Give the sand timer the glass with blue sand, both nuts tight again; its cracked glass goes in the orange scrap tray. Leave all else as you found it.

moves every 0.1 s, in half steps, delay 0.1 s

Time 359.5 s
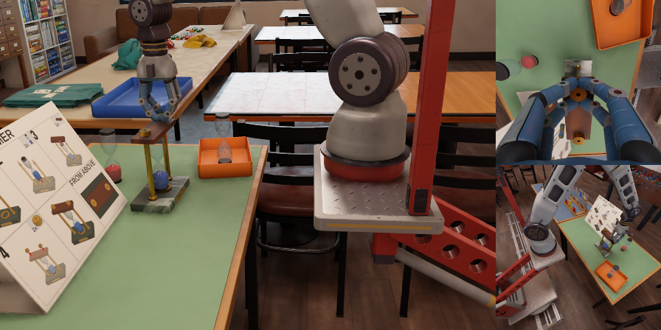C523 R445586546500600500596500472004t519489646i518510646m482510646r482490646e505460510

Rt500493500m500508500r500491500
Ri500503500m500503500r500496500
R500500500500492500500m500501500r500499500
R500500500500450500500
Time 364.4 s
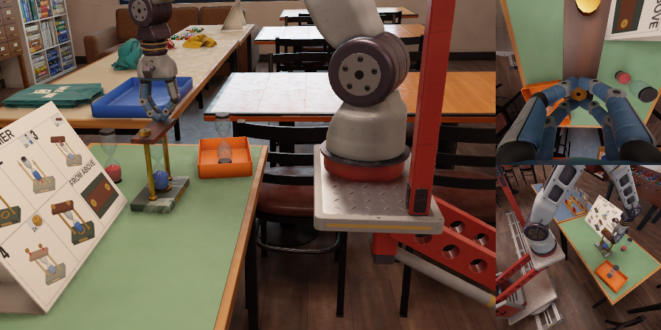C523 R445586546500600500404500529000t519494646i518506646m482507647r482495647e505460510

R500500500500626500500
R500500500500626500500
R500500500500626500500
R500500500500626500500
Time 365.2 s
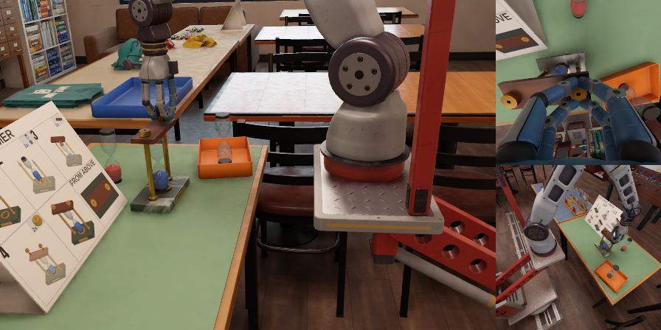C523 R445587546500600500550500586000t519494646i518506646m482507647r482495647e505460510

R500498500500626500500
R500498500501626498500
R500500500501626498500t500502498i500497498m500495497r500504497
R500500500500618500500t500495500i500505500m500503499r500495499
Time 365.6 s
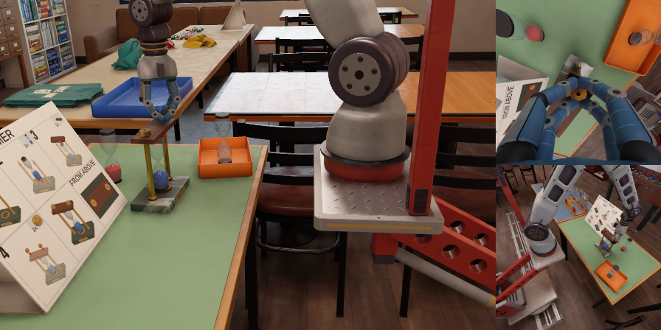C523 R445587546500600500599500515000t519494646i518506646m482507647r482495647e504460510

R500498500500576500500t500490500i500510500m500509499r500489500
R500498500500530500500t500490501i500511501m500509500r500488501
Ri500510501m500508501r500488501
Ri500504500r500495500
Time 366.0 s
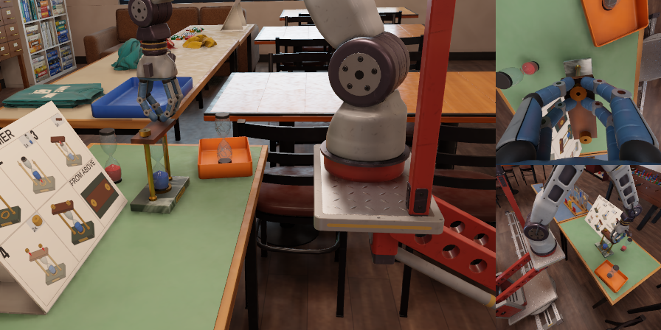C523 R445586546500600500595500470015t519484647i518515646m482515646r482485647e505460510

R500500500500492500500i500501500m500502500r500499500
R500500500500450500500
R500500500500404500500
R500500500500380500500r500501500
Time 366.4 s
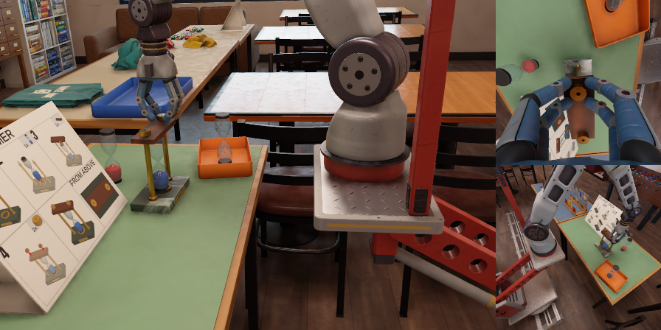C523 R445586546500600500600500493019t519482647i518517647m482517647r482482647e505460510

R500500500500376500500t500501500
R500500500500374500500
R500500500500374500500
R500500500500374500500
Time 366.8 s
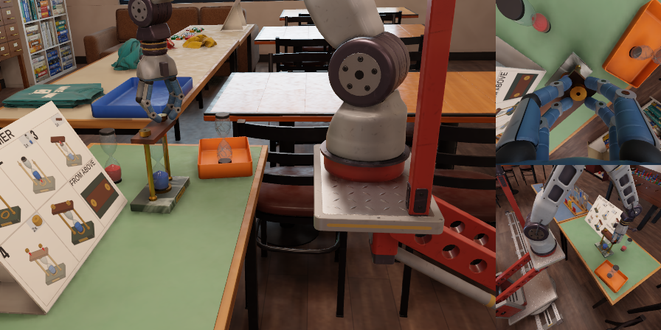C523 R445586546500600500569500573018t519483647i518517647m482517647r482483647e505460510

R500500500500374500500
R500500500500374500500
R500500500500374500500
R500500500500374500500
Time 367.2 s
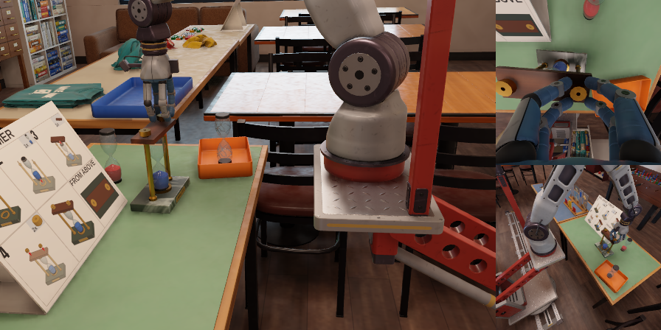C523 R445586546500600500486500599018t519483647i518517647m482517647r482483647e505460510

R500500500500374500500
R502500501498374499500
R502500501498374499500
R500500500500374500500
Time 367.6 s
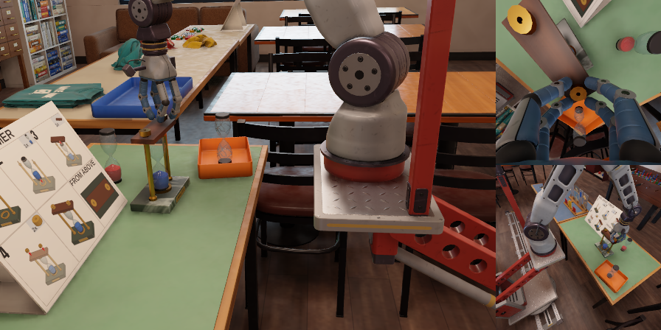C523 R445586546500600500414500551018t519483647i518517647m482517647r482483647e505460510

R498500499500374500500
R500500500500374500500
R500502500500374500500
R500500500500374500500
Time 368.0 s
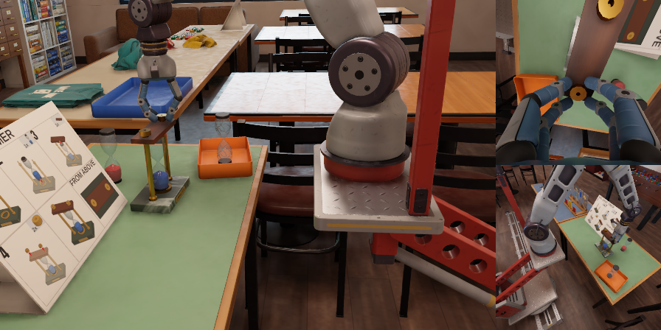C523 R445586546500600500407500464018t519483647i518517647m482517647r482483647e505460510

R500500500500374500500t500503500i500498500m500498500r500502500
R500500500500374500500t500506500i500495500m500495500r500505500
R500500500500374500500r500505500
R500500500500374500500t500506500i500495500m500495500r500505500
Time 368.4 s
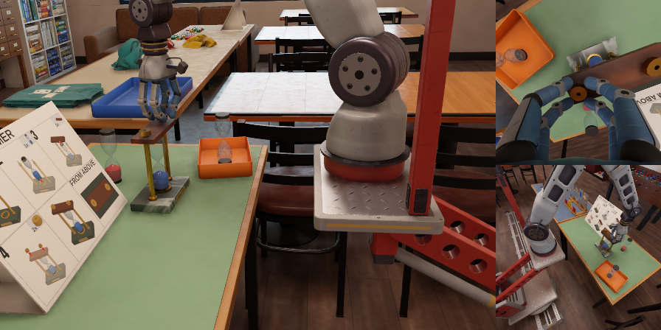C523 R445586546500600500470500405011t519487647i518515647m482515647r482486647e505460510

R500500500500374500500t500506500i500495500m500495500r500505500
R500500500500374500500t500506500i500495500m500495500r500505500
R500500500500382500500i500495500m500495500r500505500
R500500500500424500500i500495500m500495500r500506500
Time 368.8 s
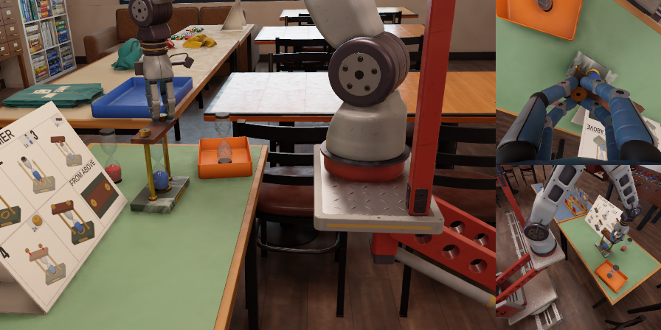C523 R445586546500600500555500417000t519495647i518509647m482509647r482491647e505460511

Rt499502499i500497499m500498499r500504499
Rt499506497i500491496m500492497r500509496
R500500500500500500500t500505497i500493496m500494497r500508496
Ri500493497
R500500500500508500500i500493497
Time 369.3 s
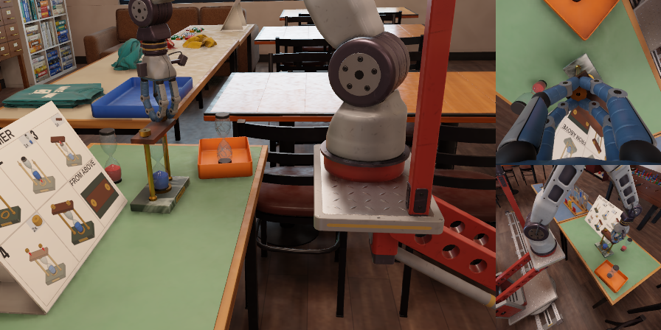C523 R445587546500600500573500431000t519496647i518508647m482506646r482493647e505460510

R500500500500550500500
R500498500500596500500t499505498
R500498500500620500500
R500500500500624500500i500492497m500493497r500507497
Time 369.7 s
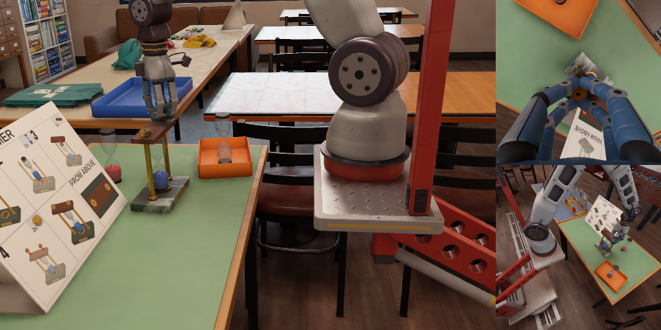C523 R445586546500600500536500407000t519495647i518508647m482506646r482493647e505460510

R500500500500626500500t500506498i500491497r500508497
R500498500500626500500t500507497i500491496m500492496r500509496
R500498500500626500500
R500500500500626500500i500491496
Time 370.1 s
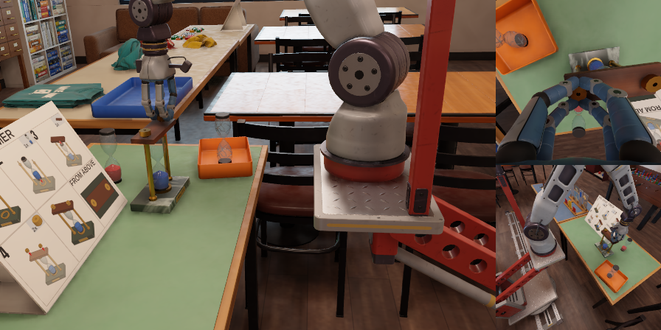C523 R445586546500600500450500413000t519495647i518508647m482506646r482494647e505460510

R500500500500626500500m500492497
R500498500500626500500
R500498500500626500500
R500498500500626500500
